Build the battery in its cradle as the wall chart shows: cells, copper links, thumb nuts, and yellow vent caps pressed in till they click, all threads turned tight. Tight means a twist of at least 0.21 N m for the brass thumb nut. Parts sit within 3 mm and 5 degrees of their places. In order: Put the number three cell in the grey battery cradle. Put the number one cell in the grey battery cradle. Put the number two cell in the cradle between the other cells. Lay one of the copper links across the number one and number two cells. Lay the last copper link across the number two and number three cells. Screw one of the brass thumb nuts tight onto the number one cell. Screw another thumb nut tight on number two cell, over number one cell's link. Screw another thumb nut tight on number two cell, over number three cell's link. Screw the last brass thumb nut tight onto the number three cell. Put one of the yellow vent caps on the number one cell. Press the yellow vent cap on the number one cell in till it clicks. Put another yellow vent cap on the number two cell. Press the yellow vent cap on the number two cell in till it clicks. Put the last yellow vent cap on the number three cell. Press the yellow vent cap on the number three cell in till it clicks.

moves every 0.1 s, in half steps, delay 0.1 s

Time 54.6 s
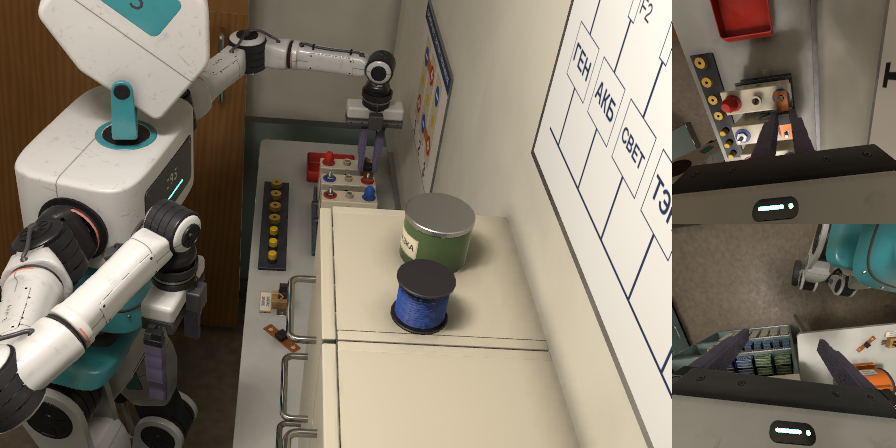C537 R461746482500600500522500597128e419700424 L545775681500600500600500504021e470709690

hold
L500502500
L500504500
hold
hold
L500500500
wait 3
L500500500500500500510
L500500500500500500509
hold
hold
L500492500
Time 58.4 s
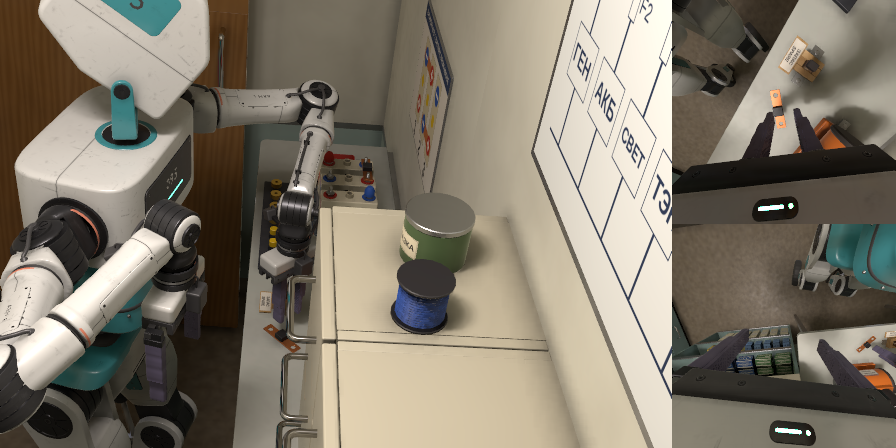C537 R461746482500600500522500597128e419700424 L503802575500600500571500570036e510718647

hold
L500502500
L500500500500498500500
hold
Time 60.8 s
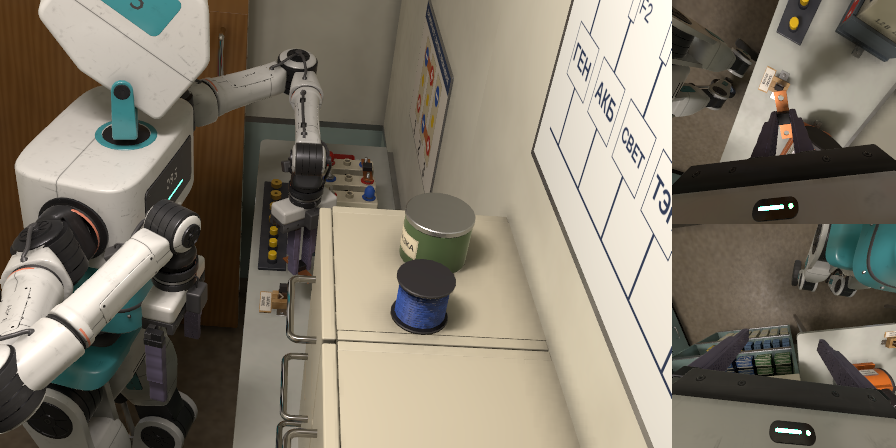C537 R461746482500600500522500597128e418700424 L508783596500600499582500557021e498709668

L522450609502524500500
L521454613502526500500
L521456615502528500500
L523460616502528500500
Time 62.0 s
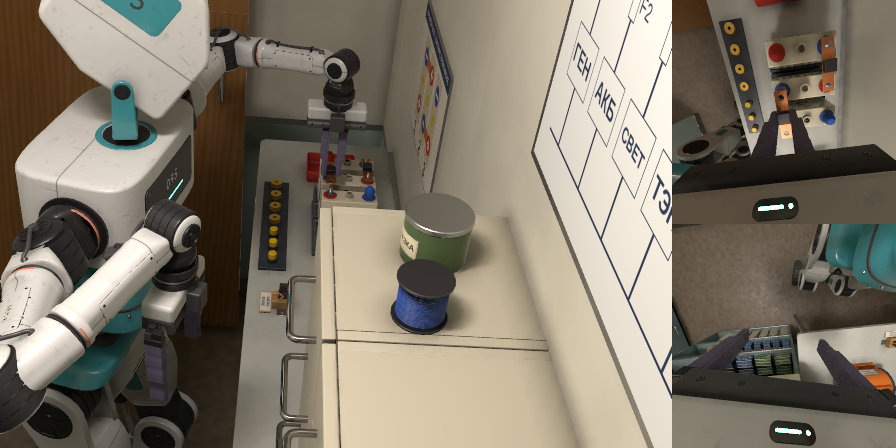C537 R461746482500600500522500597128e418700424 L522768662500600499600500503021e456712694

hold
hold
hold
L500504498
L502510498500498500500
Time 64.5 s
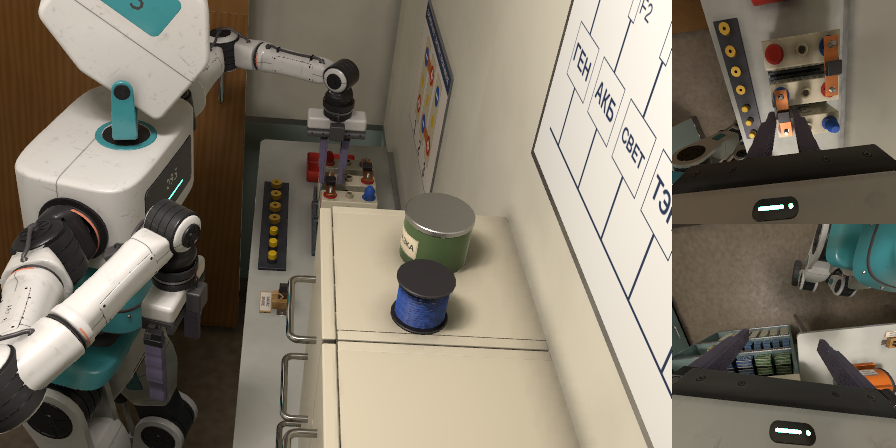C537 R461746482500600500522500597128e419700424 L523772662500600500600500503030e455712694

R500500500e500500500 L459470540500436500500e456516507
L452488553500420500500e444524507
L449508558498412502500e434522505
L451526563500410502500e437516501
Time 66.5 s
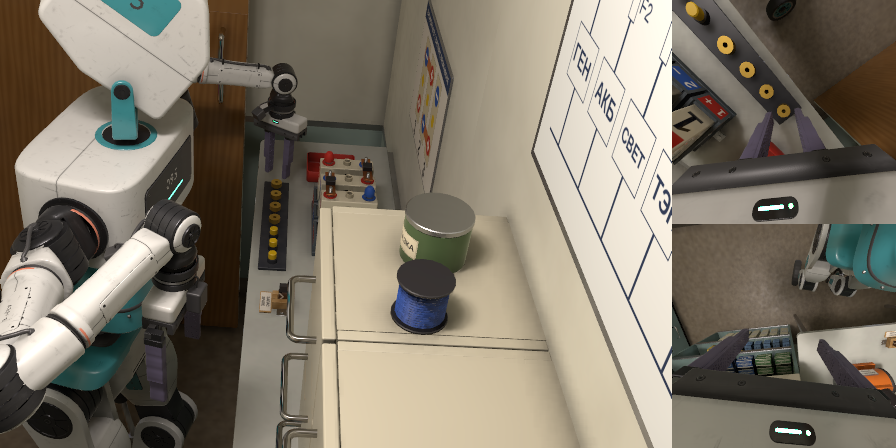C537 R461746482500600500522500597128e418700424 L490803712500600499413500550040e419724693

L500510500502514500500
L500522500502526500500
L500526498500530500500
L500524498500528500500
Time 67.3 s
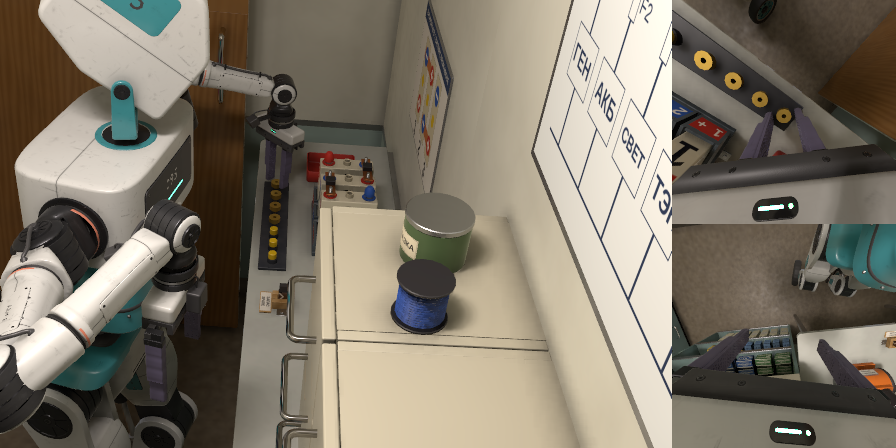C537 R461746482500600500522500597128e418700424 L490810712500600500428500569040e420724693

hold
hold
hold
L502496500500498500500
L508476499500494500500e502502500
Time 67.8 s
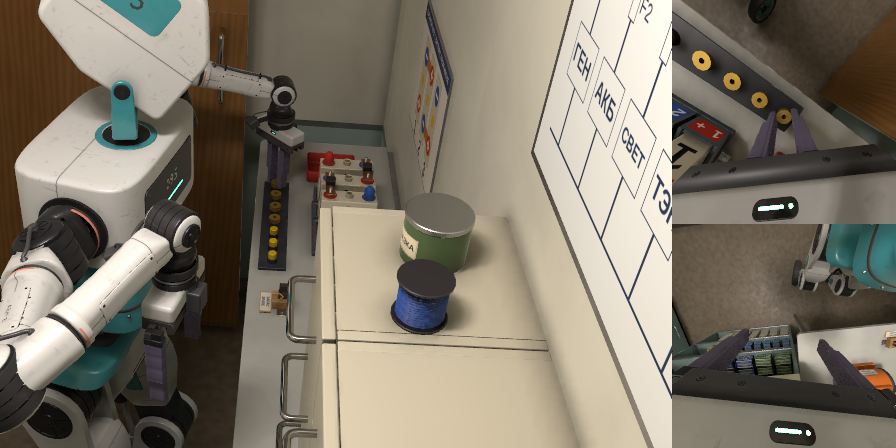C537 R461746482500600500522500597128e418700424 L490811712500600500428500569026e420724693

L519452495500486500500e506500501
L542434491500468500500e527494507
L565424487500452500500e551490511
L578422483500444500500
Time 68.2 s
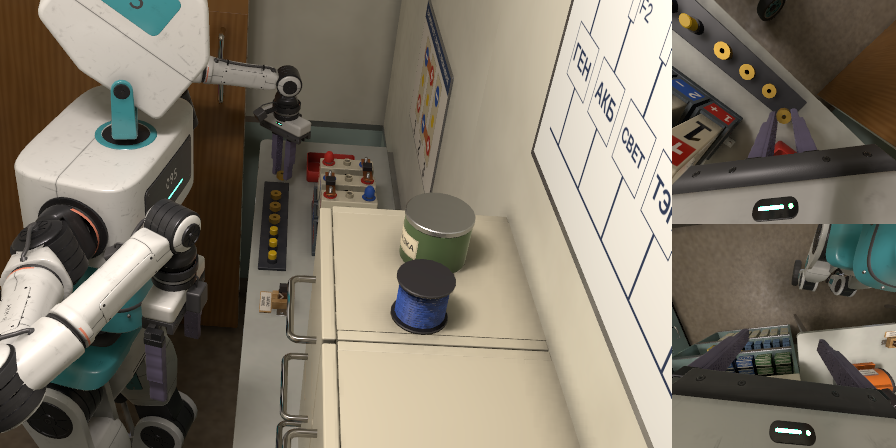C537 R461746482500600500522500597128e419700424 L495801711500600500419500559026e423724694

L580422481500440500500
L580422481500438500500
L581420479500440500500
L581424477500440500500
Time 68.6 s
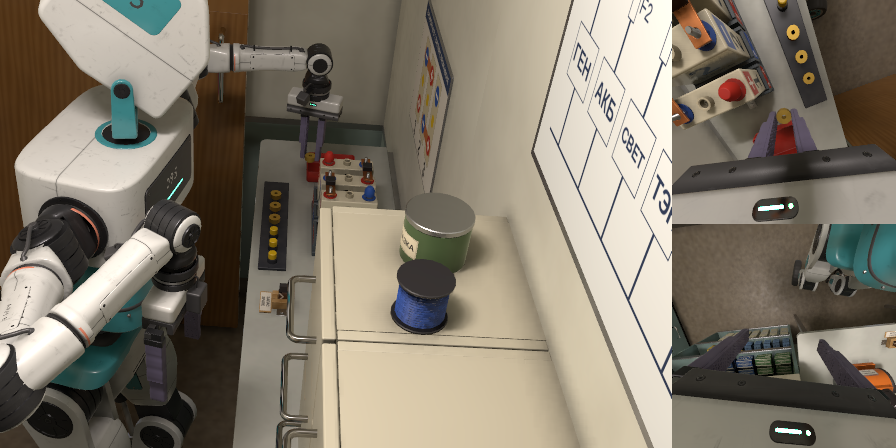C537 R461746482500600500522500597128e418700424 L513784707500600500402500517026e439719696

L584428474500438500500
L583438464500436498500
L581452451500438498500
L570474449502448500500
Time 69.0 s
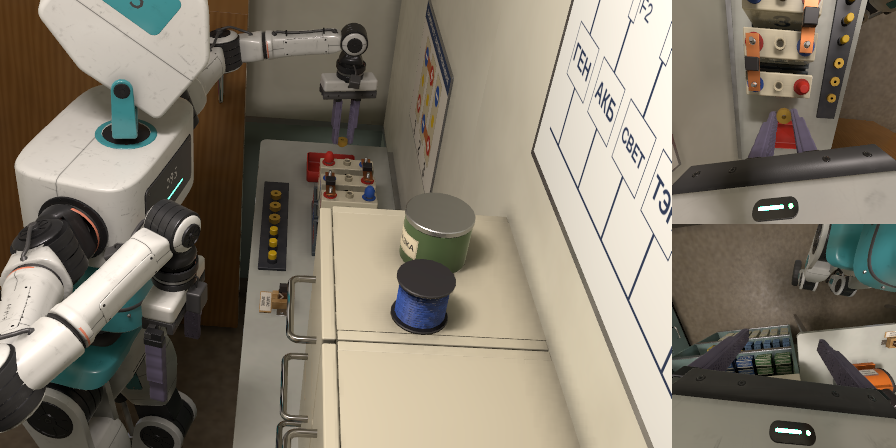C537 R461746482500600500522500597128e418700424 L531768700500600499405500470026e458711694

L553492450500458500500
L532510465500472498500
L515518482500486498500
L505514493
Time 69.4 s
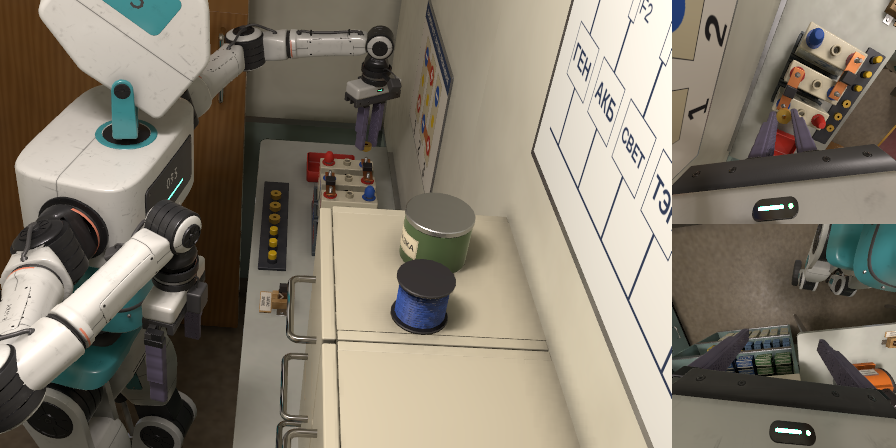C537 R461746482500600500522500597128e418700424 L543765690500600500419500441026e469707690

hold
hold
hold
L498502500500496500500
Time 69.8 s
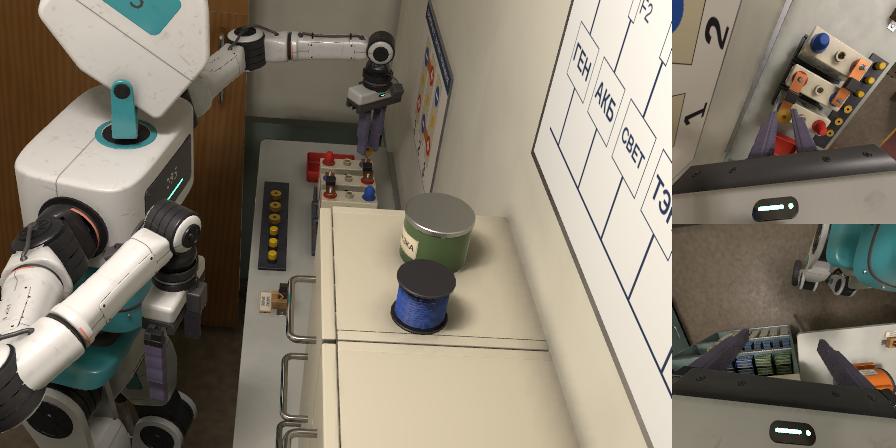C537 R461746482500600500522500597128e418700424 L544767689500600500420500440026e469708690

L498506500500490500500
L498508500500482500500
L500510500500472500500
L500510500500466500500
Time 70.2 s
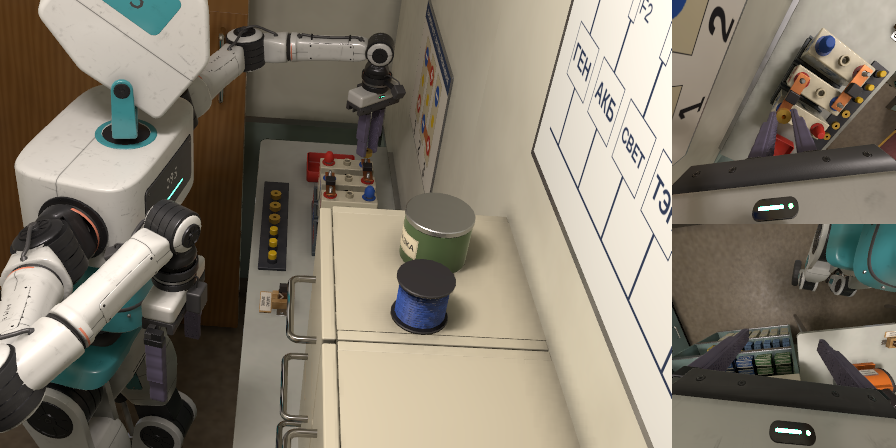C537 R461746482500600500522500597128e418700424 L544769689500600500427500431026e469708690

L500510500500466500500
L500508500500474500500
L500508500500484500500
hold
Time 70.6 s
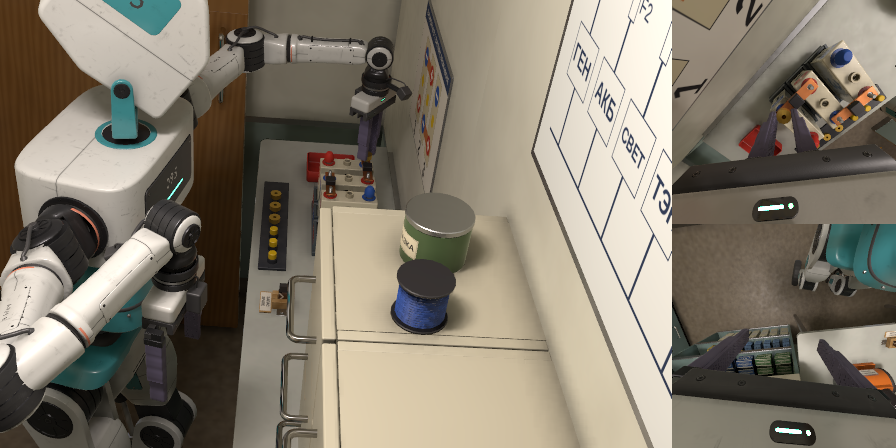C537 R461746482500600500522500597128e418700424 L544771689500600500444500417026e469708690

L500502500500498500500
hold
hold
L500500500500548500504
L500502500500598500500
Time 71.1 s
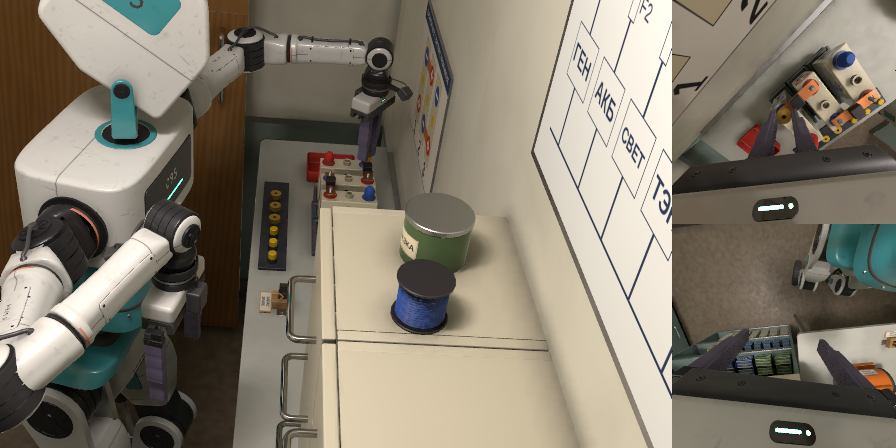C537 R461746482500600500522500597128e418700424 L544771689500600500446500416026e469708690

L500502500500614500500
L498502500500614500500
L498502500500614500500
L498502500500614500500
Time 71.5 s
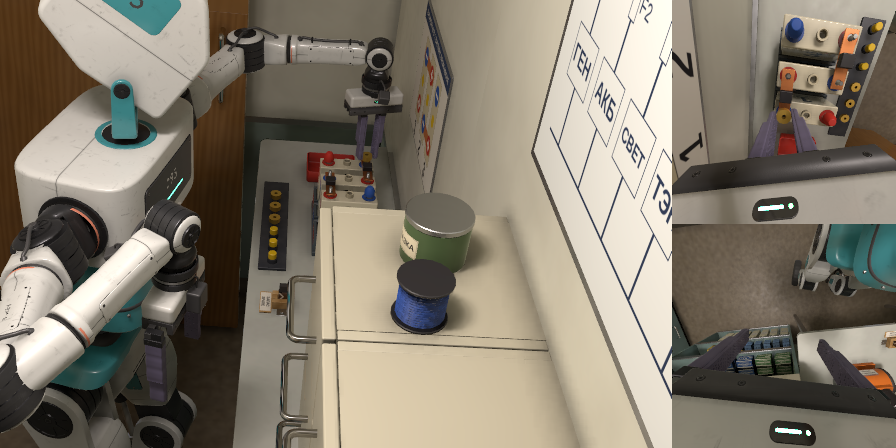C537 R461746482500600500522500597128e418700424 L544771689500600500402500480026e469709690

Re500500502 L498502500500614500500e498494500
L498502500500614500500
L498502500500614502500
L498502500500616502500
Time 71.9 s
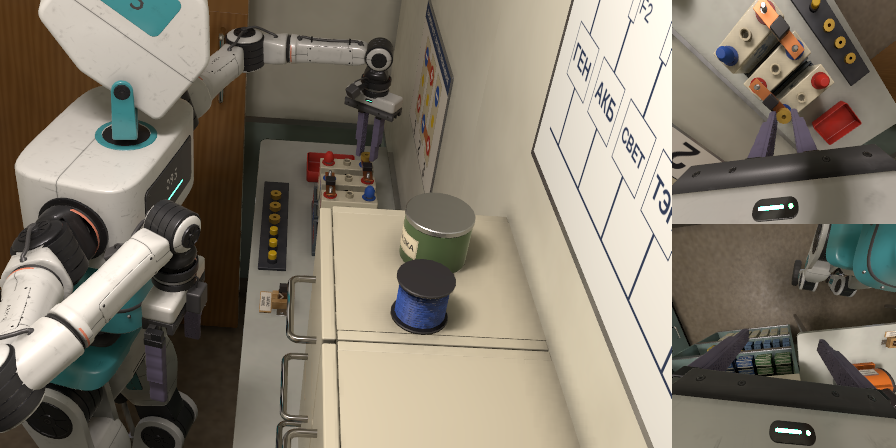C537 R461746482500600500522500597128e418700425 L544771689501600500422500563026e469708690

L498502500500616500500
L498502500500614500500
L498502502500614500500
L498502502502614500500
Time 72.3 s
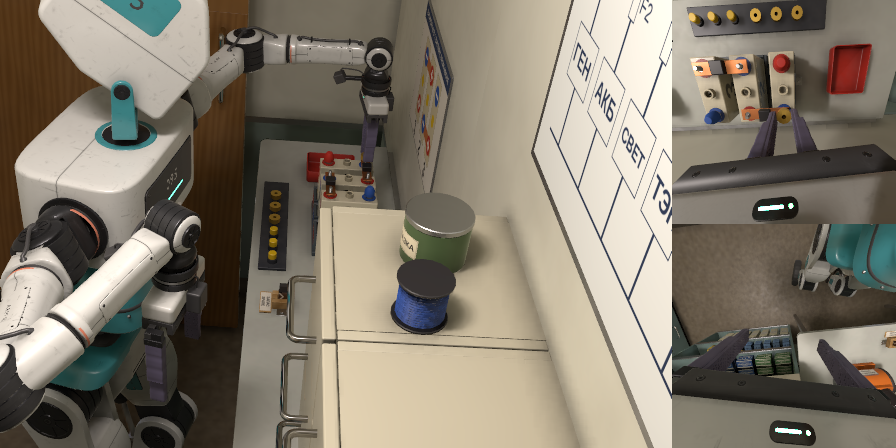C537 R461746482500600500522500597128e418700425 L544771689501600500498500600026e469709690

L498502502502614500500
L498502502502614500500e500496498
L498502502502616500500
L498502502502616500500
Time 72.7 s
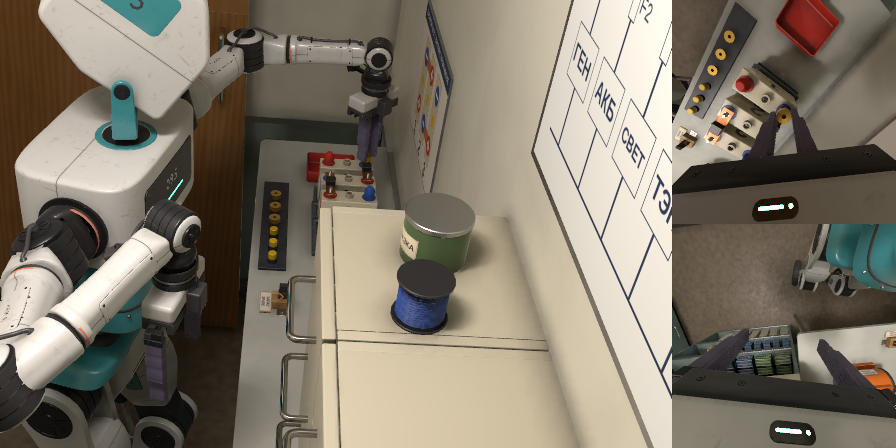C537 R461746482500600500522500597128e418700424 L544771689501600499576500565026e469709690

L498502502502614500500
L498502502502614500500
L498502502500614500500
L500502502500606500510
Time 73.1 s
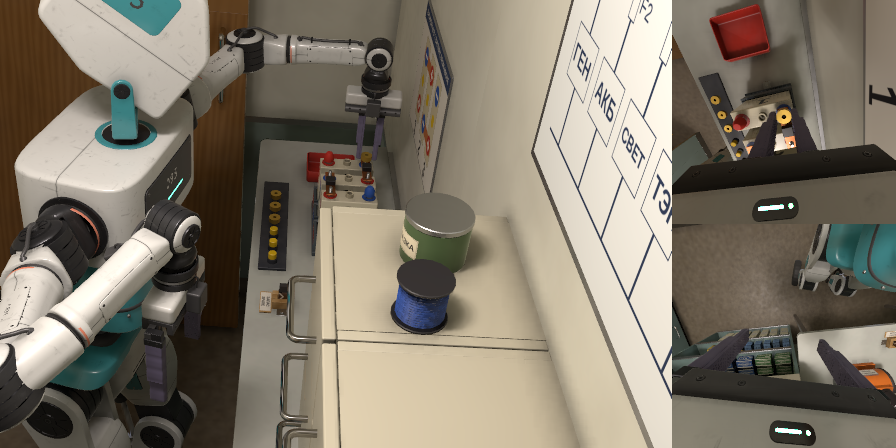C537 R461746482500600500522500597128e418700424 L544771689500600500599500483026e469709690

L500502502500566500500
hold
hold
L500500500500492500500
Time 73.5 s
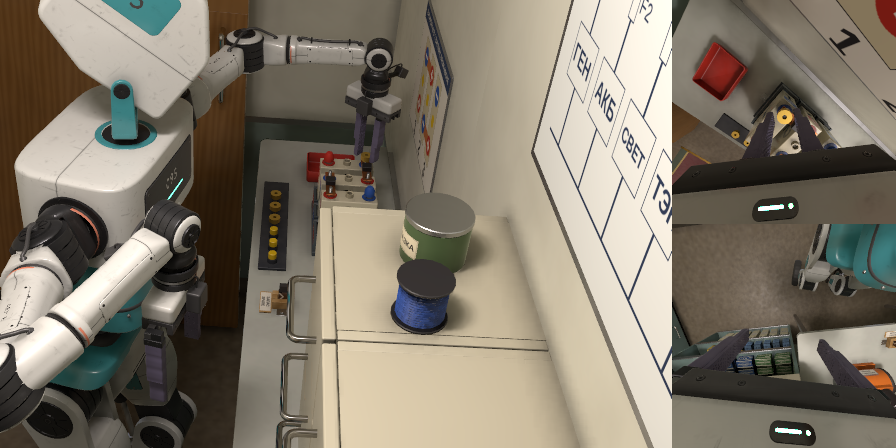C537 R461746482500600500522500597128e418700424 L544771689500600500578500437036e469709690

Re500500502 L500500500500452500500e500492500
L500498500500410500500
L502496500500392500500
L498500500500390500500
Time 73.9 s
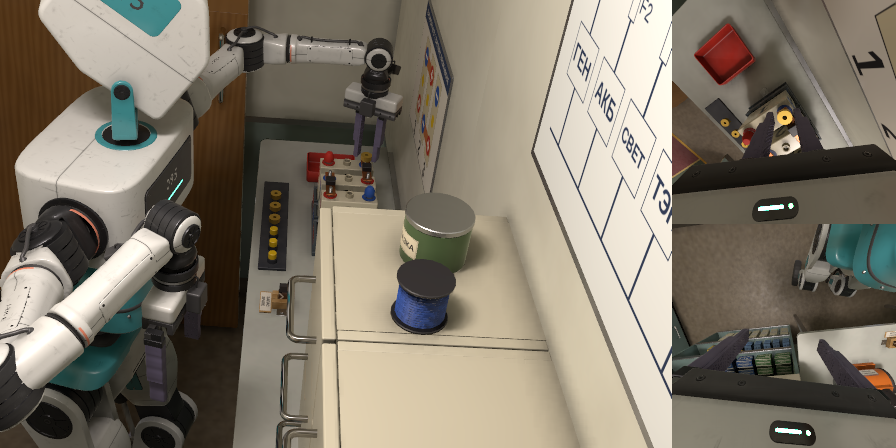C537 R461746482500600500522500597128e418700425 L544771689500600500595500468036e469708690

L500500500500388500500
L500500500500388500500
L500500500500388500500
L500498500500388500500
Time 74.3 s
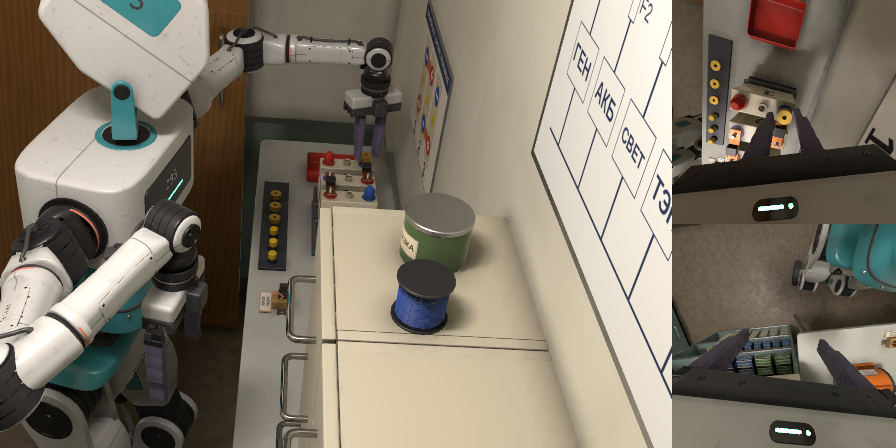C537 R461746482500600500522500597128e418700425 L544771689500600500586500550036e469709690

L500500500500388502500
L502500498500388500500
L502502500500388500500e500496498
L500500500500388500500
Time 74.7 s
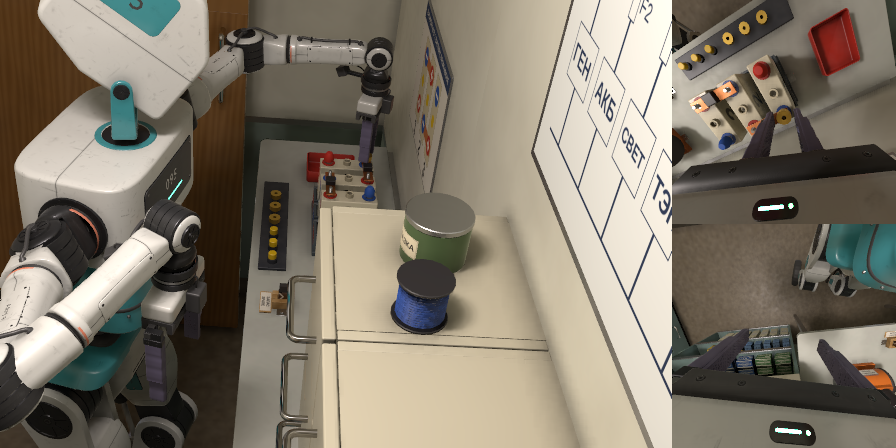C537 R461746482500600500522500597128e418700425 L544771689500600500518500598036e469709690

L500502500500388500500
L500502500500388500500
L500500500500388500500
L500500500500388500500
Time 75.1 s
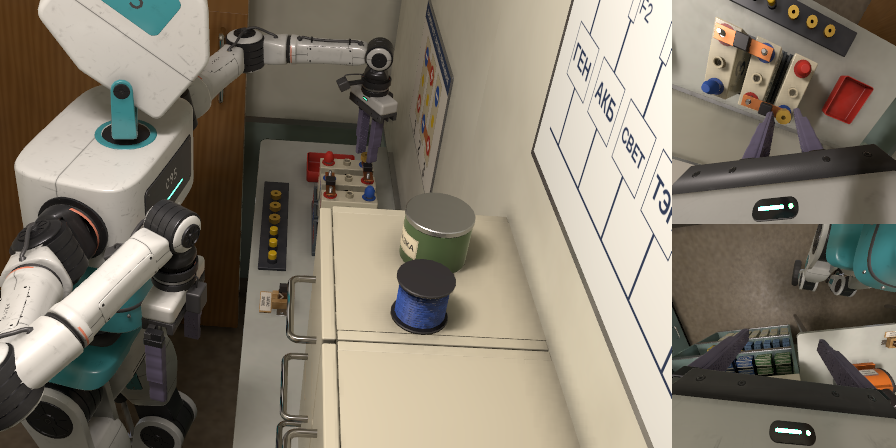C537 R461746482500600500522500597128e418700425 L544771689500600500438500578036e469709690

L500502500500388500500
Re500502500 L500502500500388500500e498494500
L500498500500388498500
L502498500500388498500
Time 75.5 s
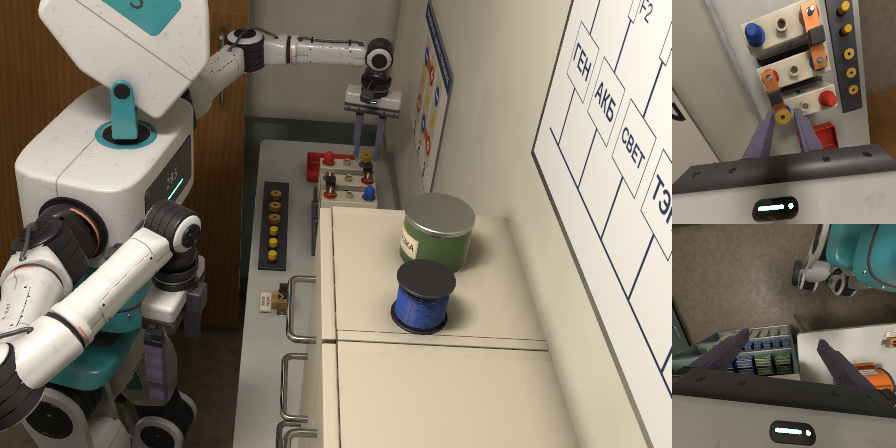C537 R461746482500600500522500597128e418700425 L544771689499600500400499504036e469708690

L500502502500388500500
L500500500500396500483
L500500500500436500500
L500500500
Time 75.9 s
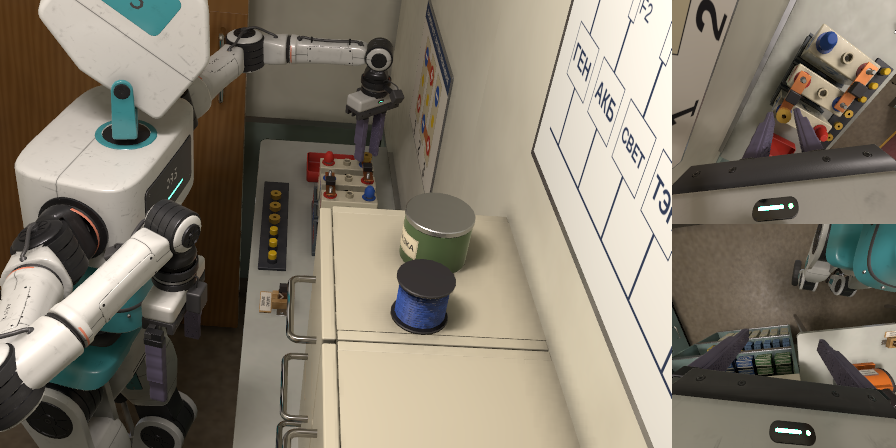C537 R461746482500600500522500597128e418700425 L544771689500600500430500428036e469709690

hold
hold
hold
L500500500500500500493
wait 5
L500500498500548500500
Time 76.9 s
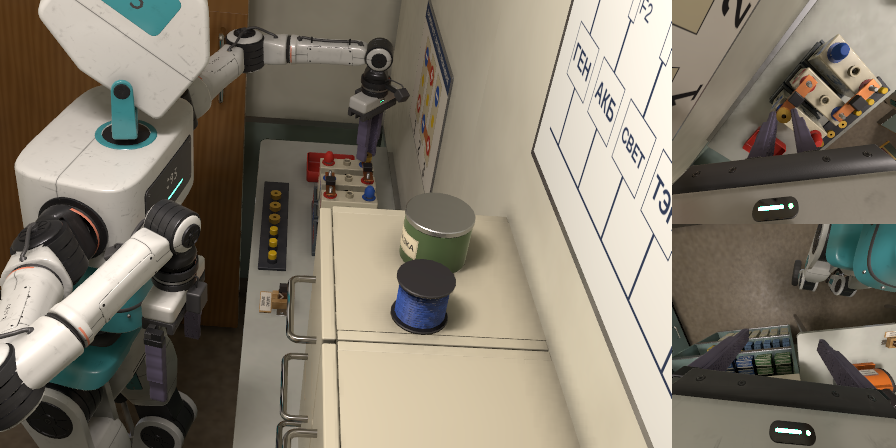C537 R461746482500600500522500597128e418700425 L544771690500600500437500422026e469709690

L500500498500598500500
L500500500500614500500
L500500500498614500500
Re500502500 L498500500498614500500e500494500
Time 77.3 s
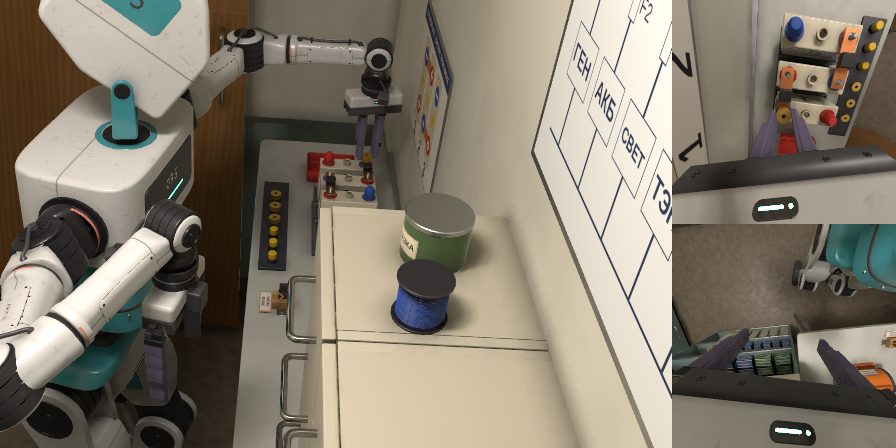C537 R461746482500600500522500597128e418700425 L544771690500600500402500481026e469709690

L498500498500614500500
L498500498500614500500
L496500499500614500500
L496500499500614500500
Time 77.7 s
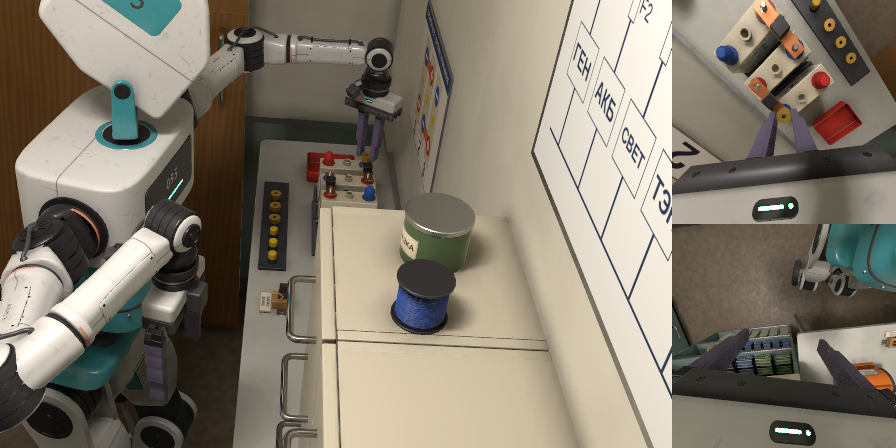C537 R461746482500600500522500597128e418700424 L544771690501600500422501563026e469708690

L496500499502616502500
L496500499502616502500
L494500501502614502500
L494500501500614502500
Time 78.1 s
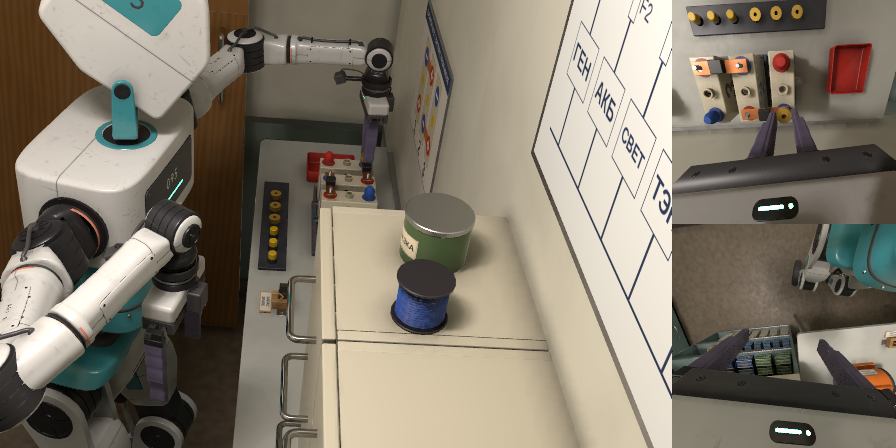C537 R461746482500600500522500597128e418700424 L544771689501600500499500600026e469709690

L496500501500616502500
Re500502500 L496502501502616500500e500494500
L495502503502614500500
L495502503502614500500
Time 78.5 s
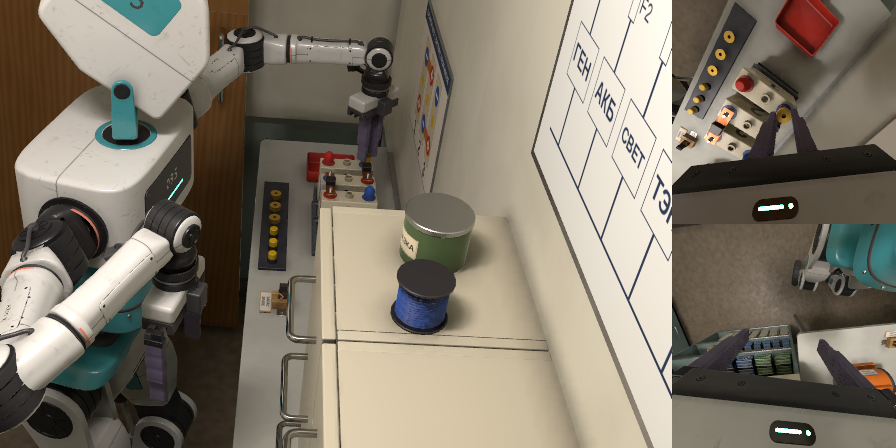C537 R461746482500600500522500597128e418700424 L544771689501600499576500565026e469708690

L497502504502614500500
L497502504502614500500
L497502504502614500500
L499502504502614500500
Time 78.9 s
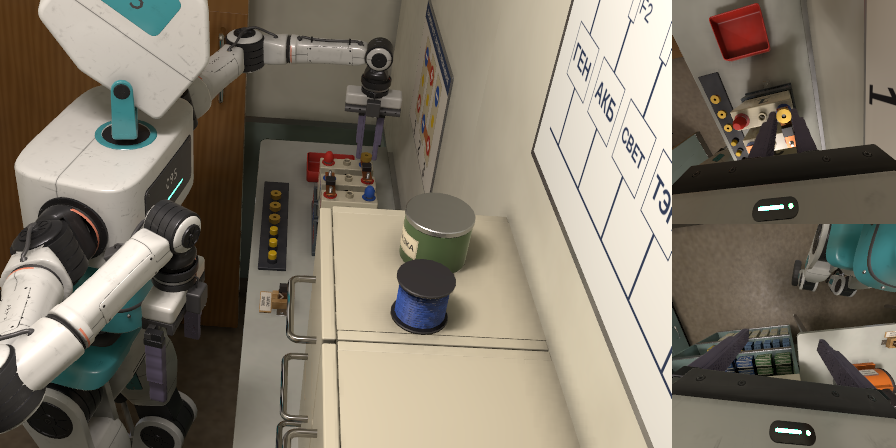C537 R461746482500600500522500597128e418700424 L544771689500600500599500483026e469709690

L499502504502606500510
L499502504500566500500
L499502504500522500500
hold
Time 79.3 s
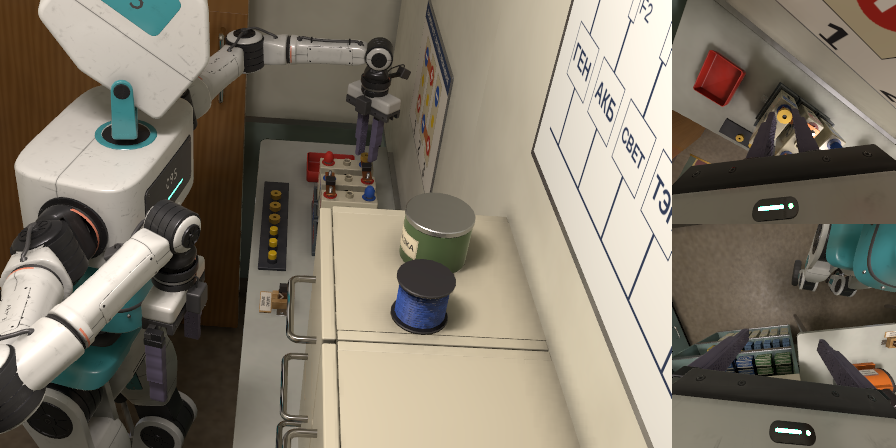C537 R461746482500600500522500597128e418700424 L544771690500600500571500429036e469709690

L501500496500494500500
L501500496500452500500
L501498496500408500500
Re500500502 L500498498500390500500e500492500
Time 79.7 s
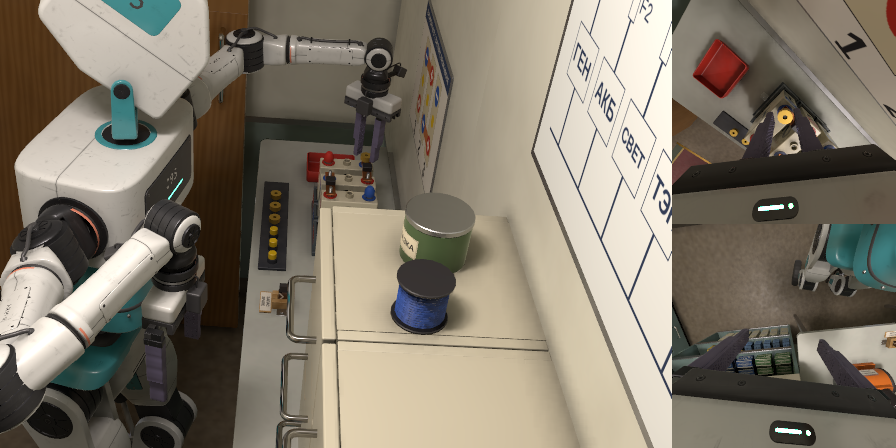C537 R461746482500600500522500597128e418700424 L544771690500600500586500449036e469709690

L500498500500388500500
L502498500500388500500
L500500500500388500500
L500500500500388500500
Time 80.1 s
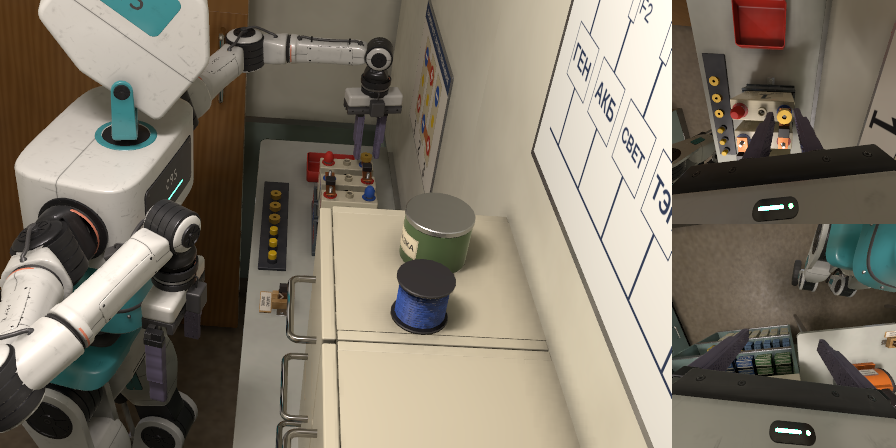C537 R461746482500600500522500597128e418700424 L544771689500600500595500532036e469708690

L500500500500386500500
L500500500500386500500
L500500500500388500500
L500500502500388500500
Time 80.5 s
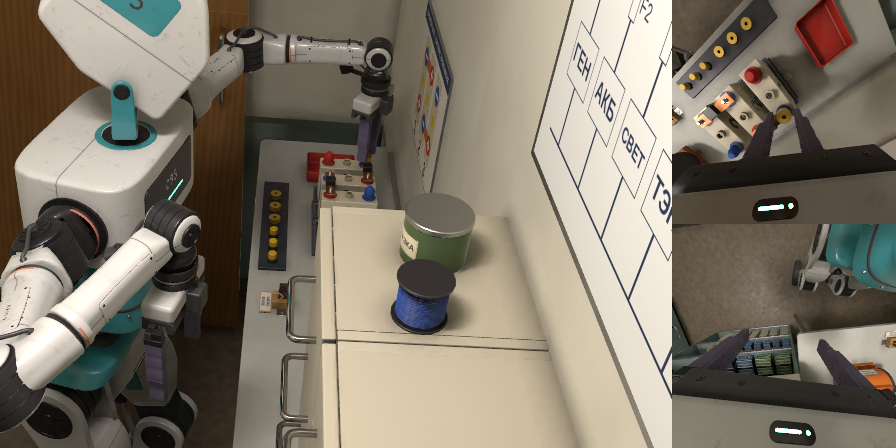C537 R461746482500600500522500597128e418700425 L544771689500600500537500593036e469709690

L500500500500388500500
L500500500498388500500e500496498
L500500500498386500500
L500500500500386500500
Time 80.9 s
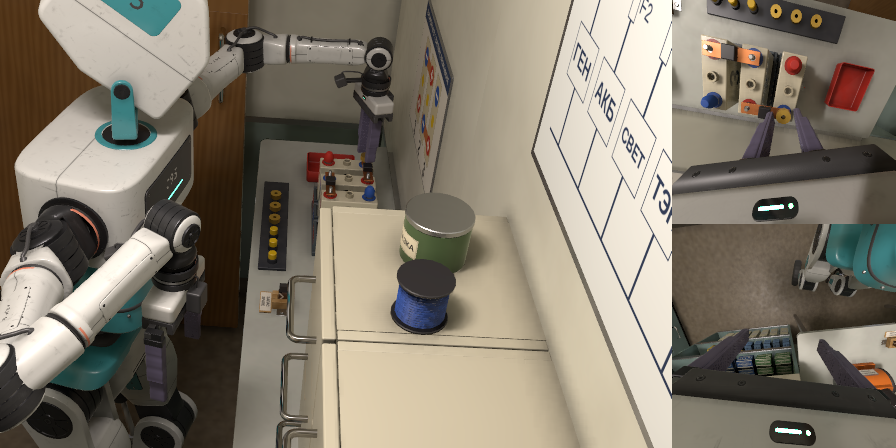C537 R461746482500600500522500597128e418700424 L544771689500600500454500589036e469709690

L500502500500388500500
L500500498500388500500
L500500500500388500500
L500500500500388500500
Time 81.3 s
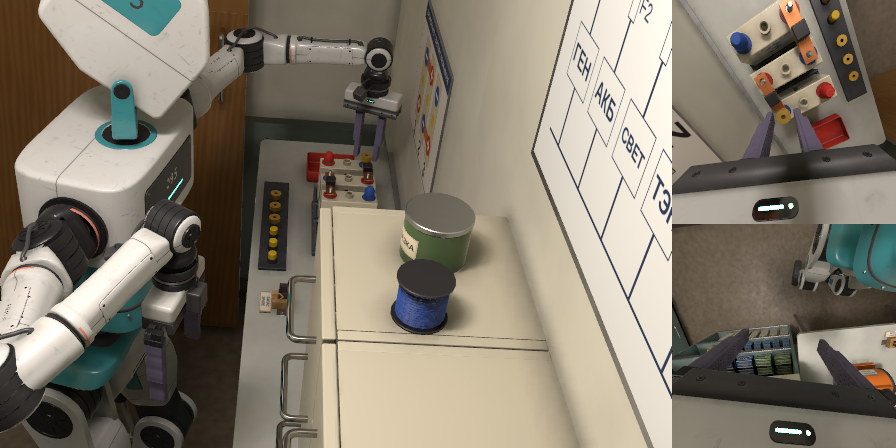C537 R461746482500600500522500597128e418700424 L544771689500600500403500523036e469709690

Re500502500 L500500500500386500500e500494500
L500500500500386500500
L500498500500396500483
L500500500500436500500
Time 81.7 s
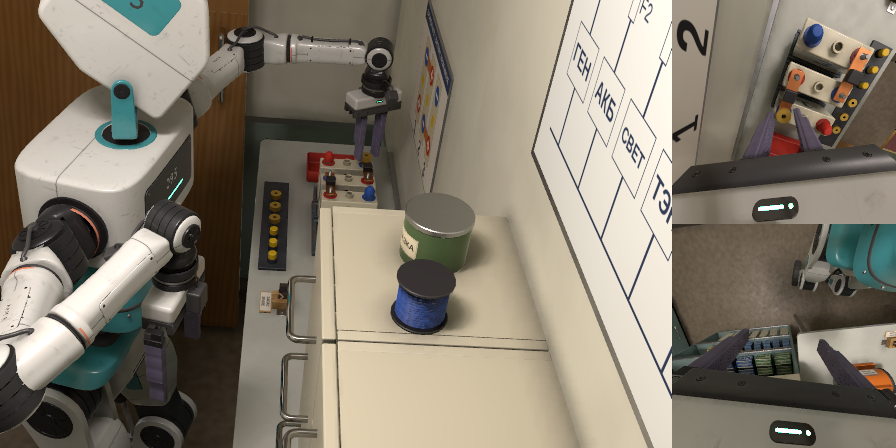C537 R461746482500600500522500597128e418700424 L544771689500600500419500441036e469708690

hold
hold
L500500500500500500500
hold
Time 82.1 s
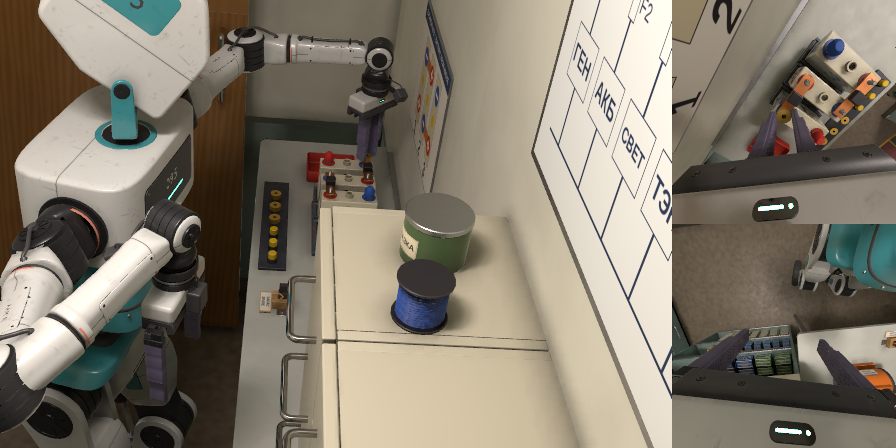C537 R461746482500600500522500597128e418700424 L544771689500600500431500427026e469708690

hold
hold
L500500500500548500500
L500502500500598500500
L500502500500614500500
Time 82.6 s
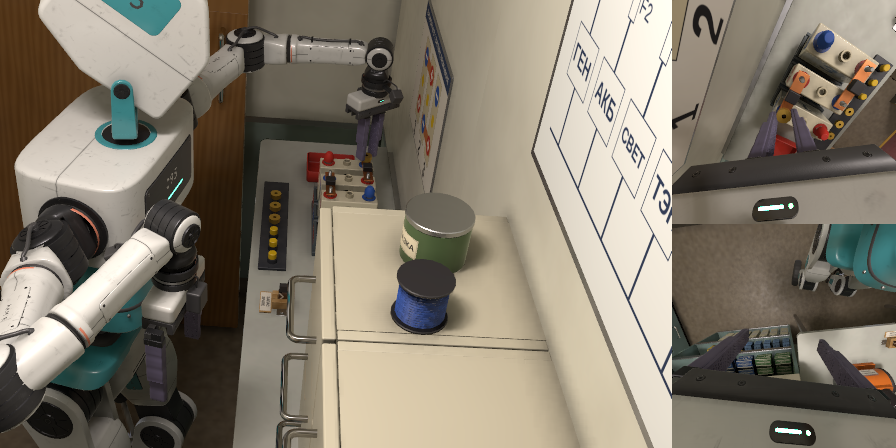C537 R461746482500600500522500597128e418700424 L544771689500600500415500447026e469708690

L500502500500614500500
L498502500500614500500
L498502500500614500500
Re500502500 L498502500500614500500e498494500
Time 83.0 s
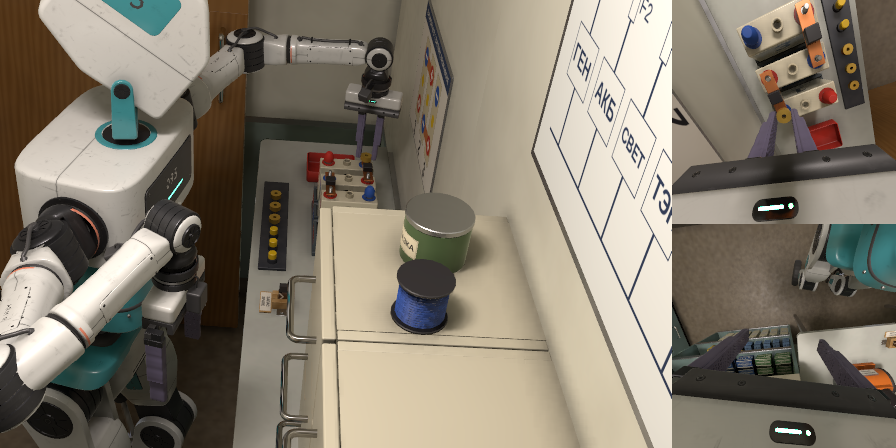C537 R461746482500600500522500597128e418700424 L544771689500600500405500531026e469709690

L498502500500614500500
L498502500500614502500
L498502500500614502500
L498502502500614502500
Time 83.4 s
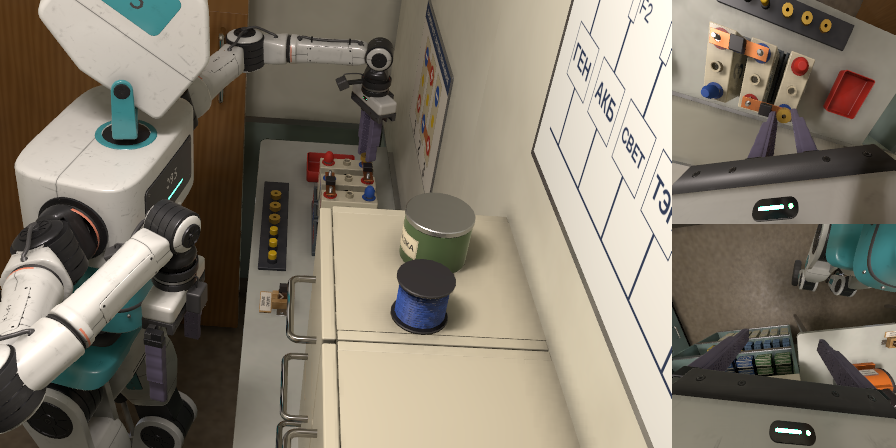C537 R461746482500600500522500597128e418700424 L544771689500600500462500593026e469708690

L498502502500616500500
L498502502500616500500
L498502502500614500500
L498502502502614500500
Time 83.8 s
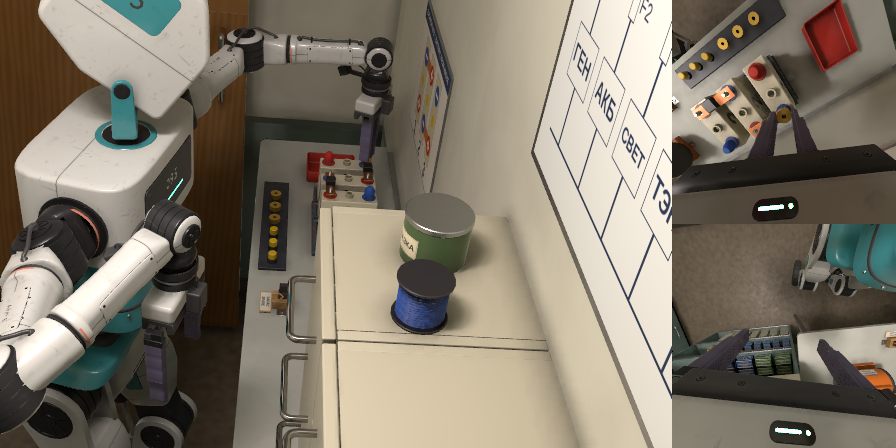C537 R461746482500600500522500597128e418700424 L544771689501600500548500588026e469709690

L498502502502614500500
Re500502500 L498502502502614500500e500494500
L498502502502614500500
L498502502500614500500
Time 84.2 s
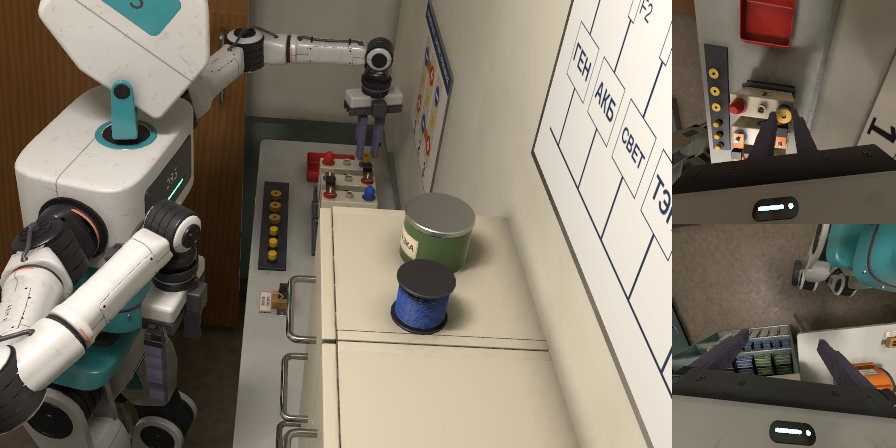C537 R461746482500600500522500597128e419700424 L544771689500600500598500520026e469708690

L498502502500614500500
L500502502500614500500
L500502502500606500510
L500502502500566500500
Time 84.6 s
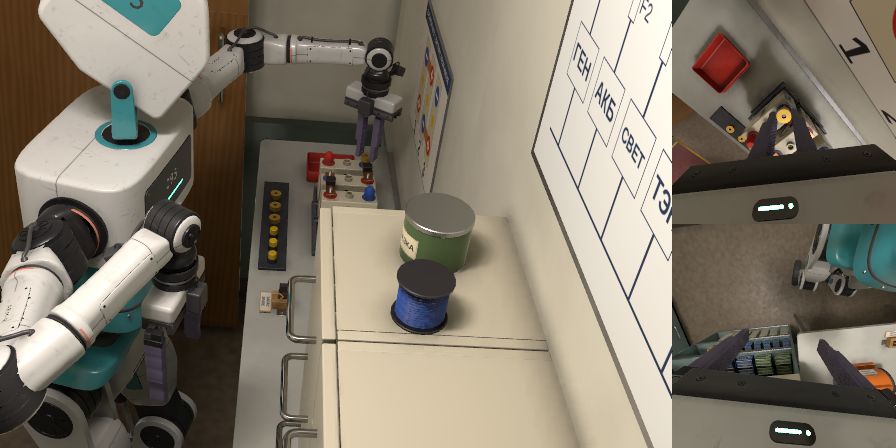C537 R461746482500600500522500597128e419701424 L544771689500600500579500438026e469709690

L500502502500524500500
hold
L500502502
hold
